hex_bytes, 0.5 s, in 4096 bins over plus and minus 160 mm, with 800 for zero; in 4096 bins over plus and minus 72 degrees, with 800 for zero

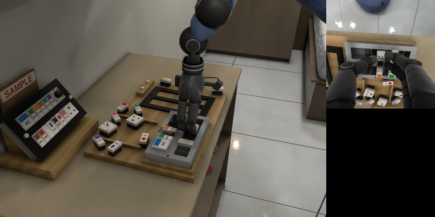R 78 587 838, 0 100 -1, -33 0 -94, 17, tips 0 -20 176, 15 19 178, -15 20 178. Base. Camera 697, -1 54 84, 100 1 0

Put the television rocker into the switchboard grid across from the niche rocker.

7E77FD8E07E8804822FCF80081A7F38007E67F38007E67F3800800800
